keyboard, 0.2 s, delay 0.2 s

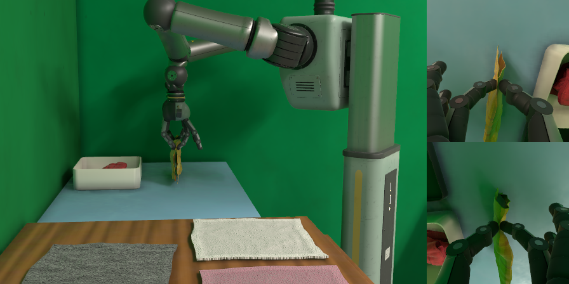R -143 287 1982, -1 100 -1, 100 1 9, 0, tips 0 -7 146, 23 77 145, 0 10 147, -23 77 145. L -123 284 1792, 0 100 0, -100 0 -9, 0, tips 0 10 145, 23 -78 145, 0 -7 147, -23 -78 145. Base. Camera 425, 0 15 99, 100 0 0

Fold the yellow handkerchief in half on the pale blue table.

R> d1 f3 s8 L> f4 s7
